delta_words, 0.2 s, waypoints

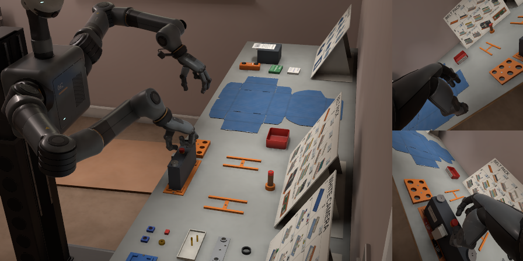R -68 840 1446, 1 100 0, 97 -1 24, 14, tips 18 25 107, 26 67 109, 6 44 69, -13 41 61. L -27 779 1806, 0 100 0, -96 0 29, 54, tips 17 -12 124, 27 -82 125, 6 -82 125, -13 -40 67. Base. Camera 1789, -1 47 88, 100 3 0

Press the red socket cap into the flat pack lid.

R left 1 up 1 tipaway 0 open 1t500500500i499501500m500500505r500499504 L right 0 open 1t500501500i500500500m500500500r500499499 B500500500
